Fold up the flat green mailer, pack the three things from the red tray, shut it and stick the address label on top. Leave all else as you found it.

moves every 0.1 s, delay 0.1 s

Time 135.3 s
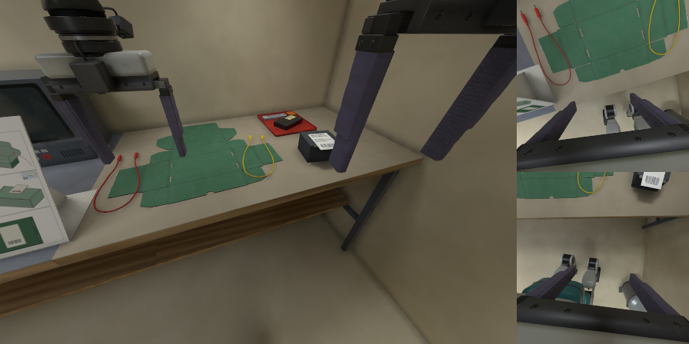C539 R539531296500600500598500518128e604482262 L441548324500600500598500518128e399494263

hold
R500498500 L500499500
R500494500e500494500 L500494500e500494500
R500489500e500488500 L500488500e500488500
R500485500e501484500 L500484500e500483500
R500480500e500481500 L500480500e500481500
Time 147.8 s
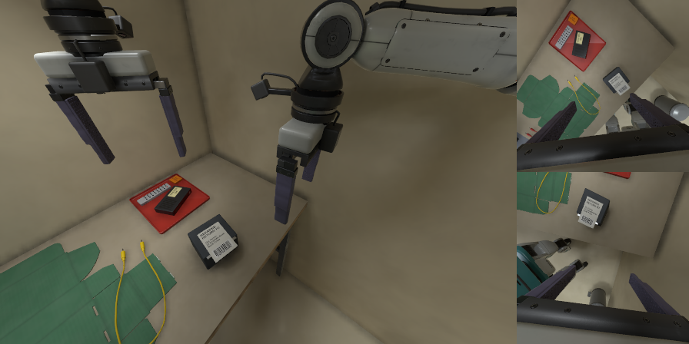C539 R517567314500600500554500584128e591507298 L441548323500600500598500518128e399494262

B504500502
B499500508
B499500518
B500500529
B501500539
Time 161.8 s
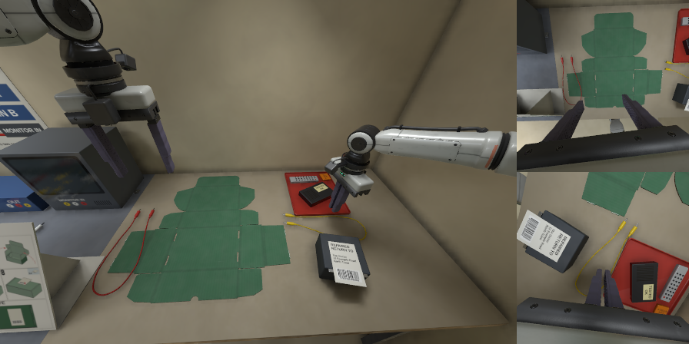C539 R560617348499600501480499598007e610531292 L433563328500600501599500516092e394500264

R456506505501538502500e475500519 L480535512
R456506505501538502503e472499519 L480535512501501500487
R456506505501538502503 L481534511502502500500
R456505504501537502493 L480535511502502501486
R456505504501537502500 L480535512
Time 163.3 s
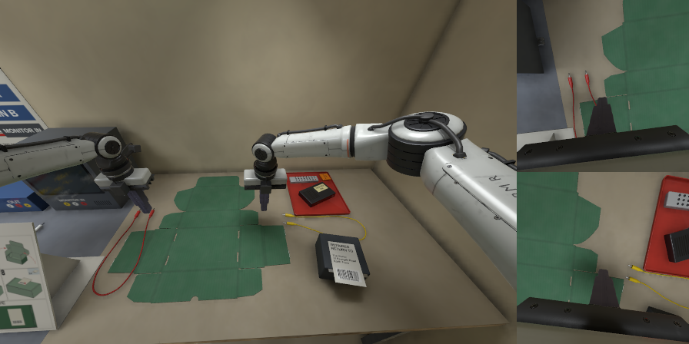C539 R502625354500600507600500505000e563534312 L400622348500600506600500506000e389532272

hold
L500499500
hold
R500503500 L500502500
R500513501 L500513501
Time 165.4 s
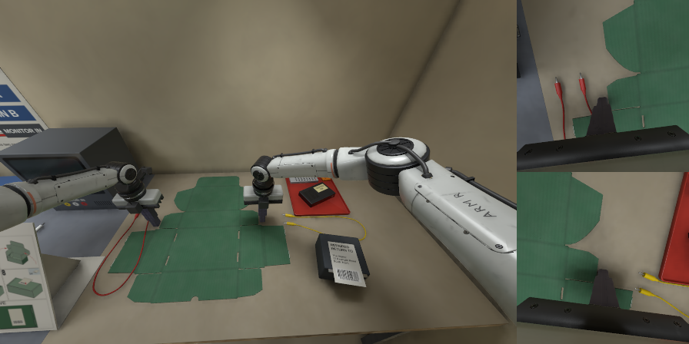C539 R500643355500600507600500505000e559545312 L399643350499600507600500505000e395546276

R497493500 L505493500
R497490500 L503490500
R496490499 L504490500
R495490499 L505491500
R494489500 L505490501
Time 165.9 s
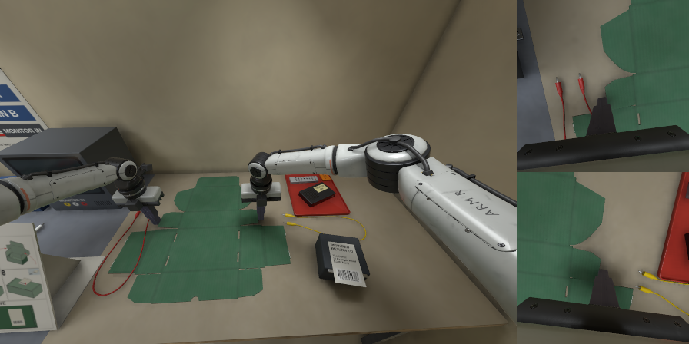C539 R499639354501600507600499505000e558543312 L401639349499600507600501505000e394544276

R493488500 L508488501
R490486499 L511486501e500488500
R485485499e492491500 L515485501
R480485499e487490500 L520486501500500499500
R475489498 L525490502
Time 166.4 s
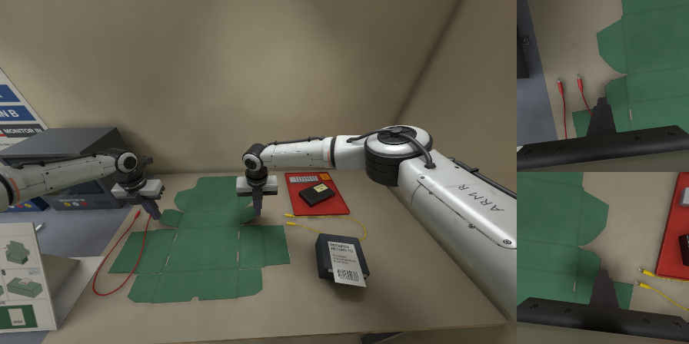C539 R496631355501600507600498505000e556540313 L404631350498600507600501505000e393539276

R471494498 L529496502500500498500
R468502498499500504500 L532503502500500496500
R473504500500500505500 L527503502500500495500
R475505499500500508500 L526505501500500492500
R476509499500500511500 L523510501501500489500e499508499
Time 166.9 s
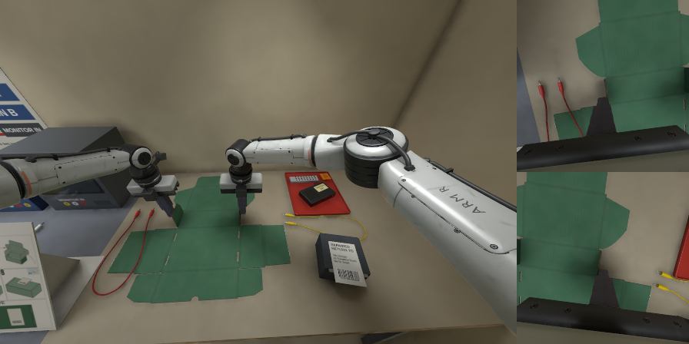C539 R481629354496600506600504505000e546540312 L419629351504600507600495505000e396537278

R479515499500500513500 L520515501501500487500
R483519499500500513500 L516518501501500488500
R487521500500500510500 L513521501500500491500
R491520500500500506500 L510520500500500494500
R495512500 L505512500
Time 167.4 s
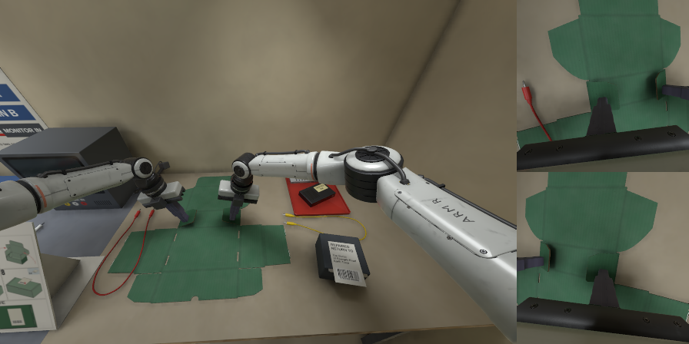C539 R471638353475597506597525505000e549548311 L429639351524597508597476505000e396545277

L501504500
R499501500
hold
R500499500 L500499500
R502487500500500497500e499487501 L498487500500500503500
R504474499500500494500e493478503 L496474499500500506500
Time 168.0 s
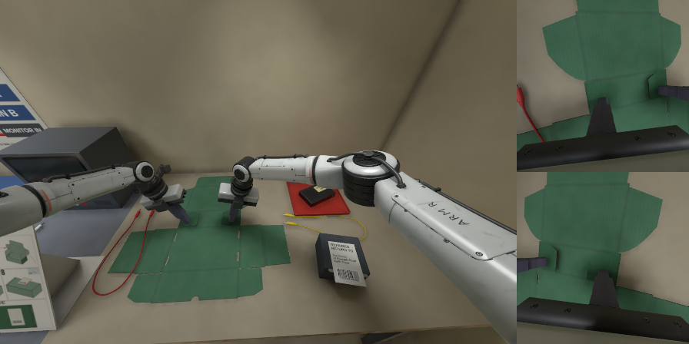C539 R471640353474596506597525505000e549551311 L429640351525596508597474505000e397547277

R503468495500500492500 L497468495499500508500
R502470490499500490500 L499470490498500510500
R507478483498500490500 L495478482497500510500
R514486474497500490500 L488486473496500509500e491477492
R523495467497500492500 L480495464496500507500e483480485
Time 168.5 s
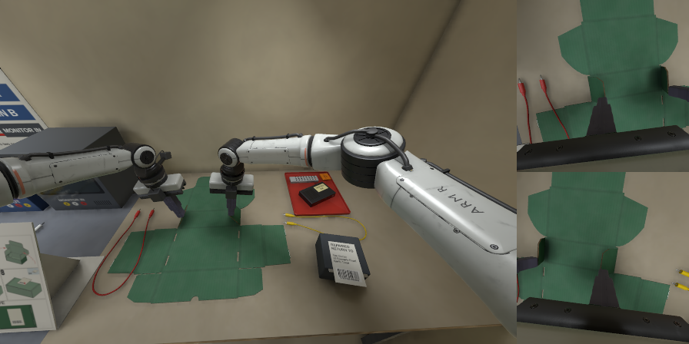C539 R473625348489599505599510505000e545539311 L428625346510599506599490506000e394534276

R528501462497499494500 L476502458496501505500
R530506459497500496500e527491502 L475507456497501504500
R530510459498500498500e527492501 L475509457498500502500
R530511459e528493500 L475511457e471505467
R529512459 L475511457e470510462
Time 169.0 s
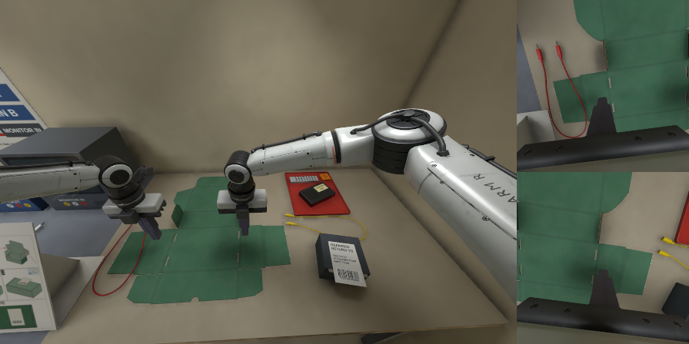C539 R488626328500600501600500505000e557532312 L415627324500600501600500505000e381527264

R528512459 L476513456e474511462
R526514460 L479515457e477515461
R520520461 L485520459e482516465
R513523464 L490522464
R507515478499500499500 L495515478
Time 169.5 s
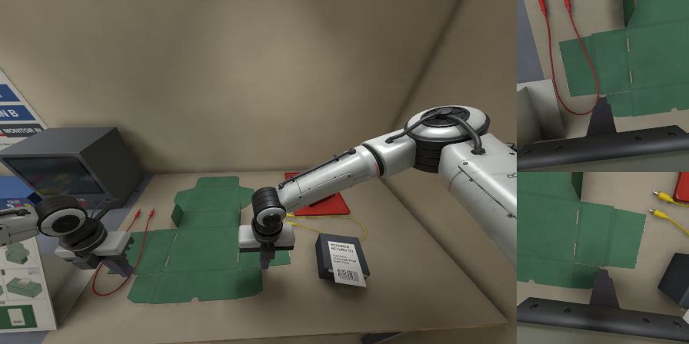C539 R502635305499600501600501505000e569532312 L403635300500600501600500505000e367535242

hold
hold
hold
R499506499 L501506499
R498512499 L502511498
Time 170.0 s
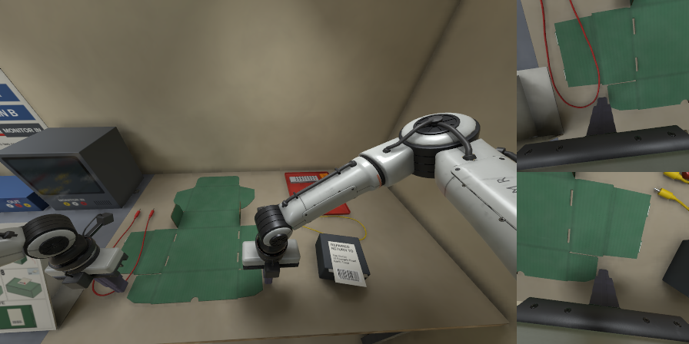C539 R504638300500600500600500505000e569534312 L402639294500600500600500505000e366536238

R496511499 L504511498
R495506499 L505506500
R496499500 L504499500e499504500
R497493500 L503494500e499504497
R496490500 L504491500e499500497
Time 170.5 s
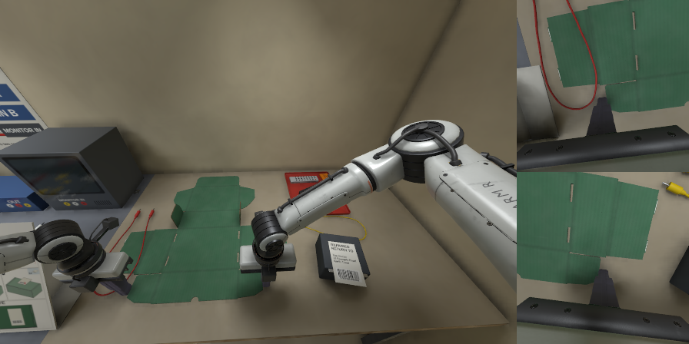C539 R503642299501600500600499505000e566537312 L403642294500600500600500505000e366538240

R496489500 L504490500e499499497
R495490500 L505490501500500499500
R495490500 L506490501
R492488500 L508489501
R489486500 L510487500
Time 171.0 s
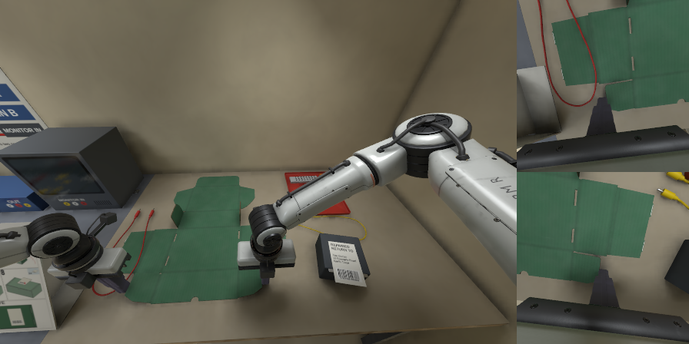C539 R502637299501600500600499505000e566534312 L404637294499600500600501505000e366537238

R484485499 L515485501
R480486499 L520485501
R474489499e483494501 L526489501
R470494498e480498501 L529495501
R468502499499500504500e481506501 L531503501500500496500
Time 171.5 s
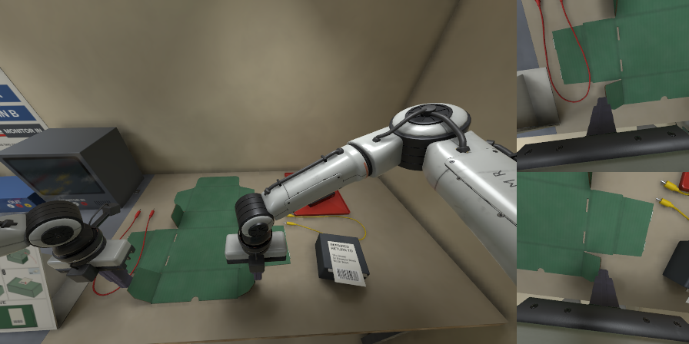C538 R495629299502600500600498505000e561530313 L410629295498600500600502506000e366535241

R472504499499500505500e486507500 L527504502500500494500
R474505499500500509500 L526505502501500491500
R477509499500500512500 L524509501501500489500
R480514500500500513500 L521514501501500487500
R483519499500500513500 L517518501501500487500e499508497
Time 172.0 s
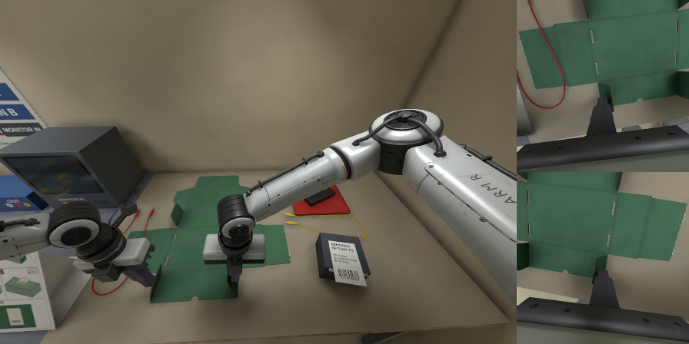C539 R480630298489599499599511505000e555534313 L426631295511599501599489506000e369537245

R487520498499500510500 L512520501500500491500e501508501
R491519499499500506500 L509520501500500494500
R495513500 L505513500
hold
hold
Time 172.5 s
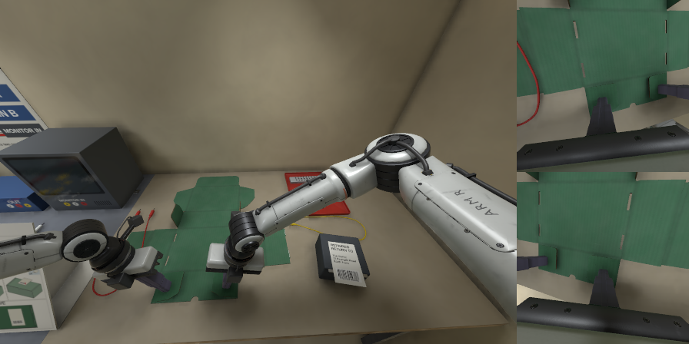C539 R474641298474597498597526505000e558543312 L432641295526597501596474506000e369542245

R502487500500500497500 L498488500500500503500
R504473501500500494500 L496474499500500506500
R500467502501500492500 L498467499500502508500
R495469504501500491532 L502468498499504509500
R491477511500500491500e475481497 L502473496500510509500
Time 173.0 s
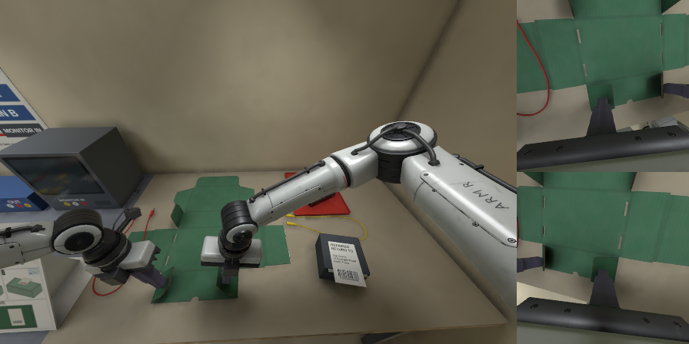C539 R474631298482598499598518505000e555537313 L431631295518598501598482504000e368538245

R489486518500499492540e475489497 L501481492501518508500e505485508
R487494524500499493540 L498488487501525507500
R487502529501500494540 L495494485501529506500
R487507529501500496540 L493499485501531504500
R487508526501500497540 L493500487501532503500
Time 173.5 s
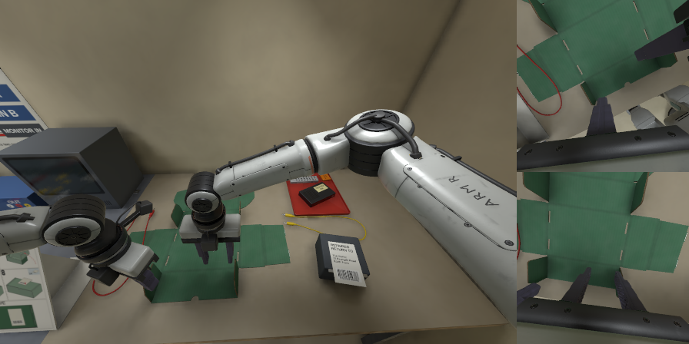C539 R468625309497600499600503506066e542533311 L431622290504600500595496468000e370532248

R488511522501500498528 L494502489500532503500e497497495
R488513518501500499511 L494505490500532502500e498499495
R488515515 L494506492500532500500e496502491
R488515514501500501503 L494506492500532500500e496502491
R489515513 L494507493500531500500e497502493
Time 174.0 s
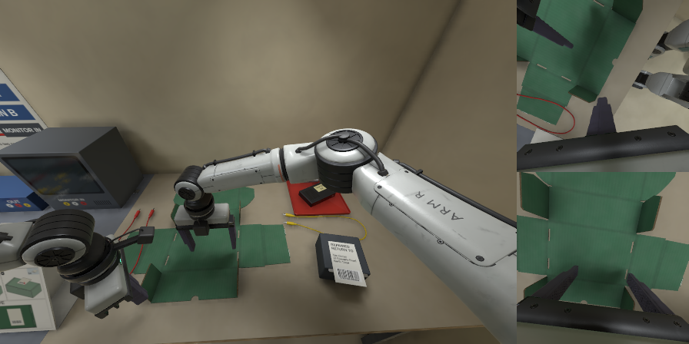C539 R461630320501600499600499506117e532540308 L427623283500600500558500418000e368532243

R490515513 L495509494500528500500e498502495
R492516509 L495513496500523500500
R495517506 L496516499500517500500
R498517503 L497519503500511500500
R499516501500500500500 L498520504500508500500
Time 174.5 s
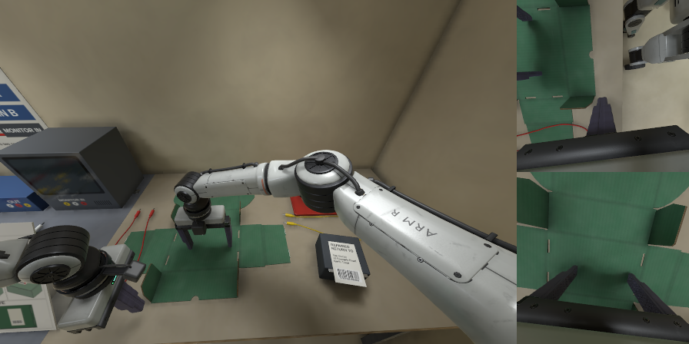C539 R457640326500600500600500506120e525548304 L425629281500600500513500401000e367534241

R499510501 L498513503
hold
hold
hold
hold
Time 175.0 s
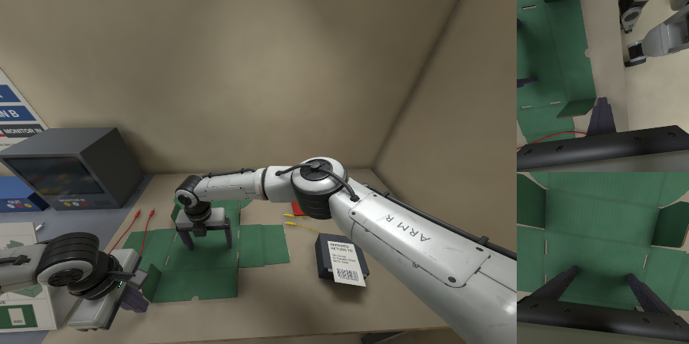C538 R456642327500600500600500506120e523550304 L424635282500600500506500400000e367536244

hold
L499500502
L499501503
hold
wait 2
L499500505
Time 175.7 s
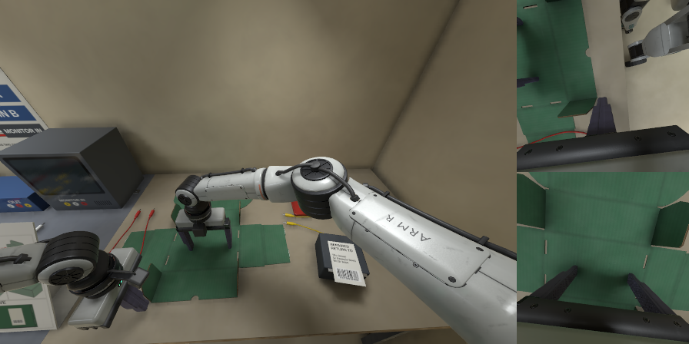C538 R456642327500600500600500506120e523550304 L424635283500600500506500400000e367536244

L499499509
L499495510
L499489510
L499485513
L499483517
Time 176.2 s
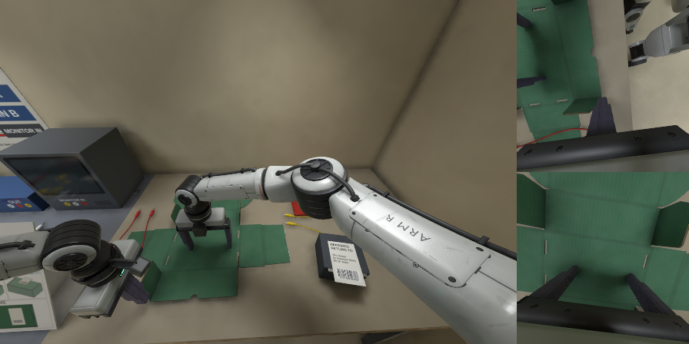C538 R456642327500600500600500506120e523550304 L423631287500600500506500400000e368535245

L498484521
L498485524
L499488526e507491512
L498491529
L498495530
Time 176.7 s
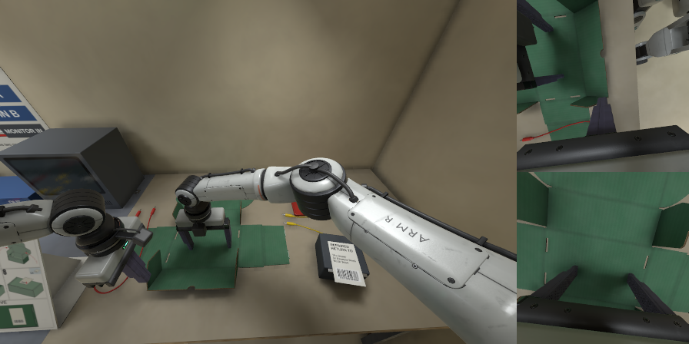C538 R456642327500600500600500505119e523550304 L423623298500600499506499400000e371531251

L497501529
L497505529
L497508526
L497509516
hold
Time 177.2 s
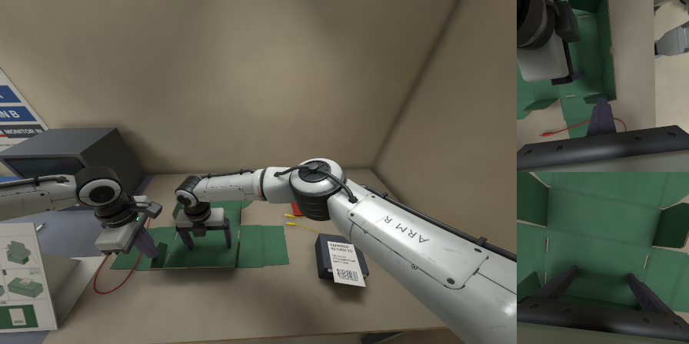C538 R456642327500600500600500505119e523550304 L422622311500600500506500400000e375531257

hold
hold
R502506499 L499504484
R502502499 L501502470
R504491502500500500500 L502502466e492497485
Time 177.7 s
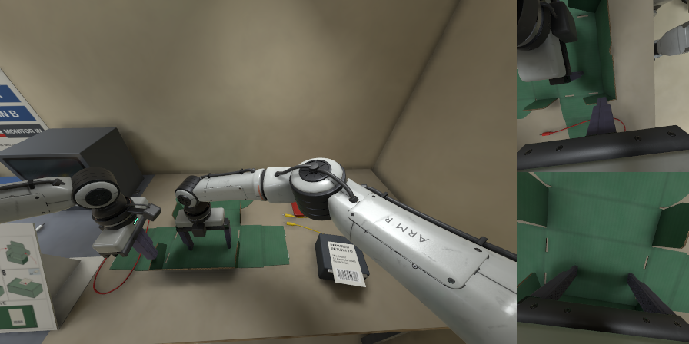C539 R456642327500600500600500505119e523550304 L423621307500600501506501400000e374531255

R506479506501500500460 L505502472499500500536
R510469515502500500460e513477508 L511497484
R515466522504500500460e515475509 L515493495499500500540
R519469531505500500500e518478508 L518494506499500500540
R521475537505500500460e516484506 L520497515499500500540
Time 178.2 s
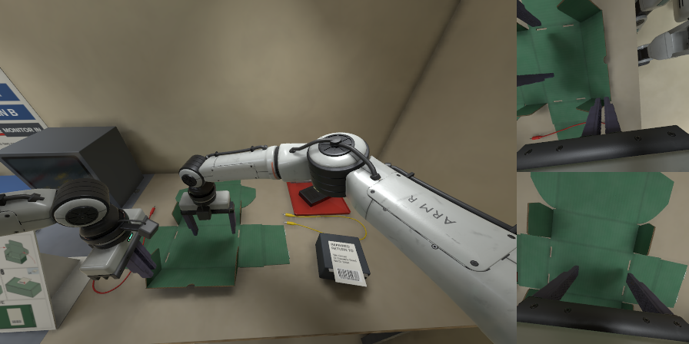C539 R462627334500600505600500505103e529541307 L428619298500600500506500400019e372529251

R521483542505500500460e514491504 L520502523500500500540
R521489546506500500460e510497503 L520506528500500500538
R520493547507500500460e507500502 L520510530
R519496545507500500466e505502501 L519513530500500500504
R516503538506500500500e503506501 L517520528
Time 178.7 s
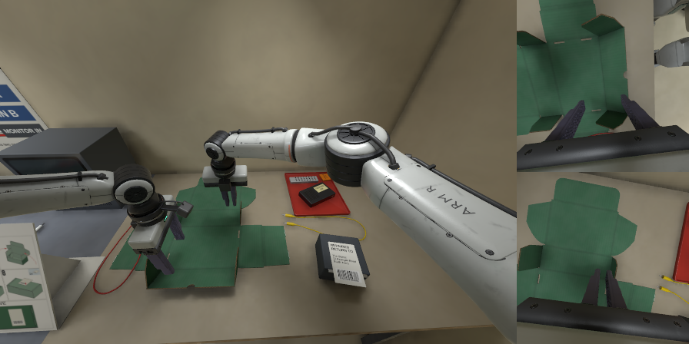C539 R473620359499599516600500505004e536537309 L439622312500600499506499400090e383529266

R513512529506500500500e502507501 L513529524
R508519519506500500500e502510500 L509535519e510513509
R504523510504500500500e500513499 L505537514e513521512
R502525503 L503533508501500500500e509521506
R501523499501500500500 L501528503e507516504
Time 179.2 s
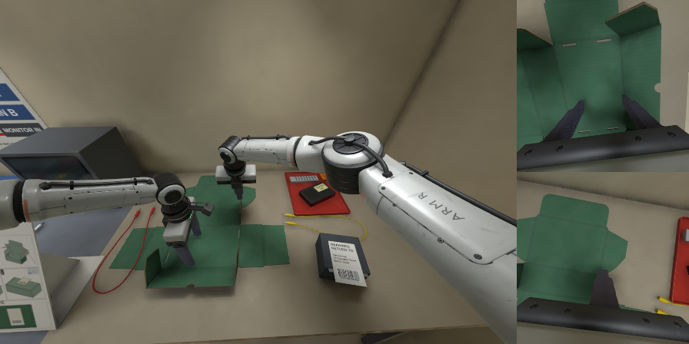C539 R479628371499597525600499506000e536541310 L445639322500600499506499400090e395538276

R500513498 L500515502e504507502
R500505500 Le502506501
hold
hold
hold
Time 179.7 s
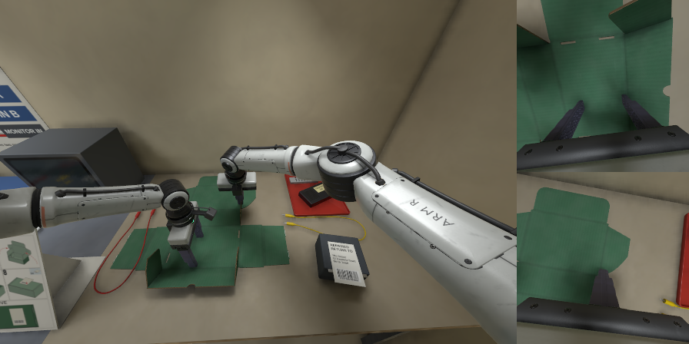C538 R479634371499597526600500506000e536545310 L445643324500600500506500400090e396542278

hold
R500502501
R500502502
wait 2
R500501501
hold
R501501500500501500500
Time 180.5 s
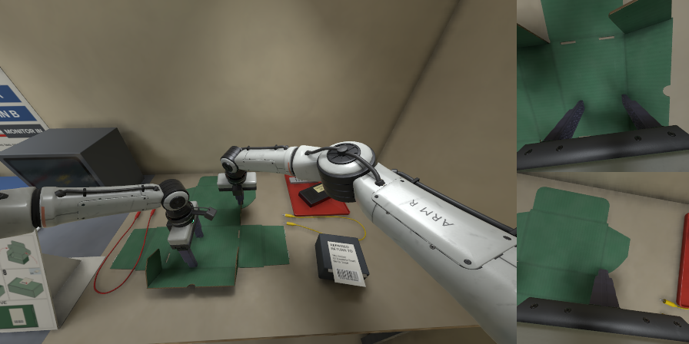C538 R479634371499597526600500506000e535546310 L445643324500600500506500400090e396542278

R502501498500502500500
R501498495500502500500
R500493492
R499489489
R500486486
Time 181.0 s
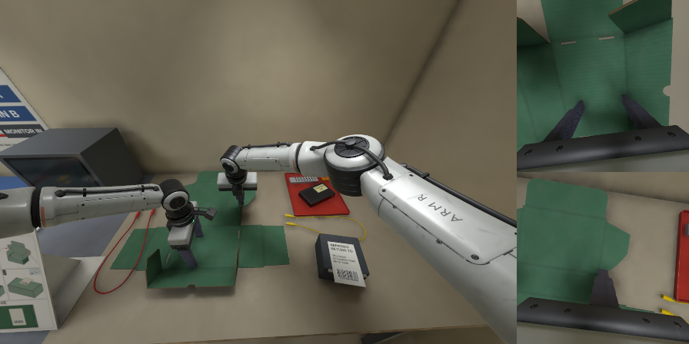C538 R480631368499596527600500503000e538543310 L445643324500600500506500400090e396542278

R500485483
R499488478
R498491474 L499511499
R499494472
R500498471
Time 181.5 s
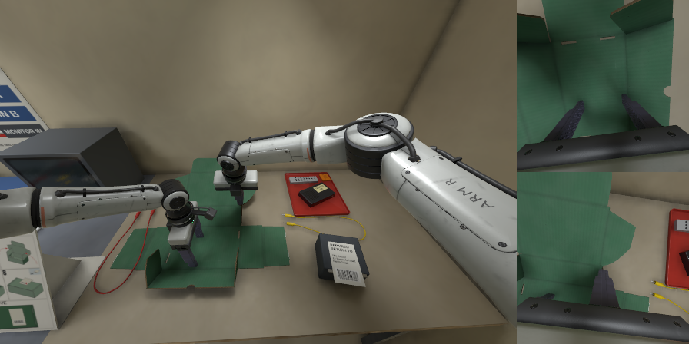C538 R480623360499596528600500503000e545534312 L445643324500600500506500400090e396542278

R500502471
R500506471497500500500
R500510473
R500513477
R500515482e498502500
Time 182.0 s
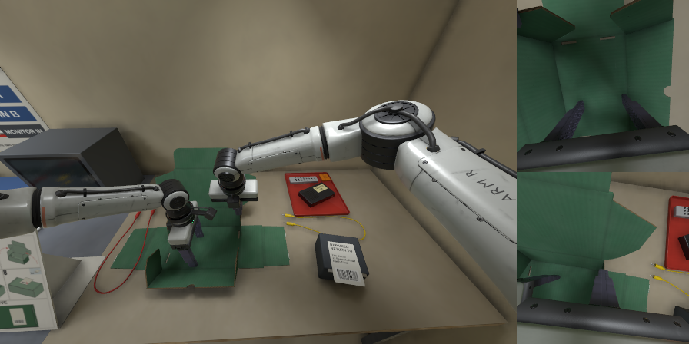C538 R480621346499596528600500503000e549530312 L445643324500600500506500400090e396543278

R500515488e498503500
R501513495e501503500
hold
hold
hold
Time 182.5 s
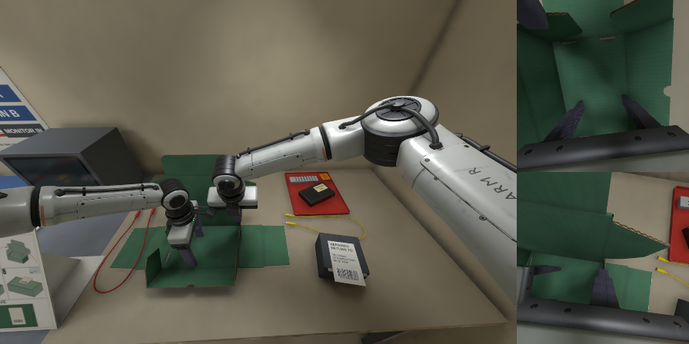C538 R480622341499597526600500503000e549528312 L445642324500600500506500400090e396542278

L495491498500501500480
L490472497500502500478
L486459494e481475486
L483460487500501500500e479474482
L478466481e476479477
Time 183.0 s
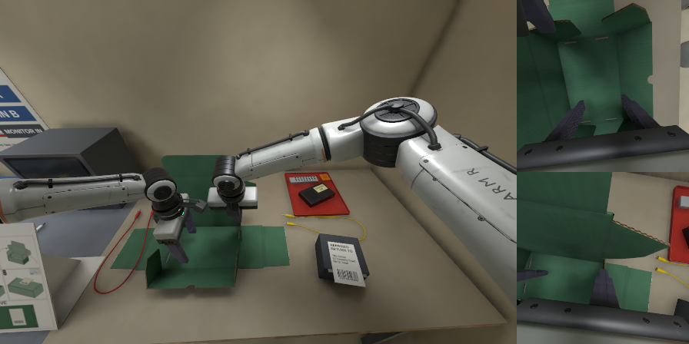C538 R480623341499597526600500503000e549529312 L441630321500600501504501400076e391537274

L475472476e474484472
L471478476e474488469
L469488477e476494469
L474501482
L480511489
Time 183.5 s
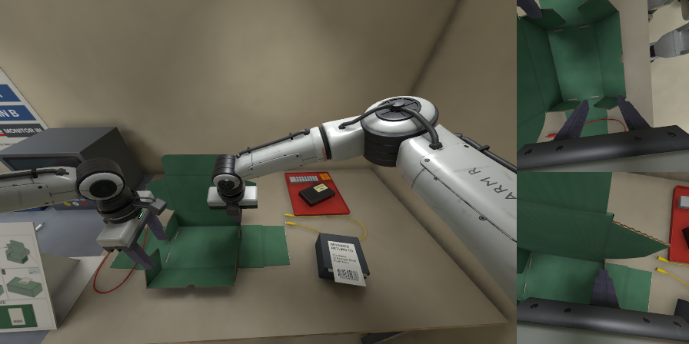C538 R480622341499597526600500503000e549528312 L426617308500600501503501400068e376528258

L488516498
L495516506
L499510512
L499502516
L499498520
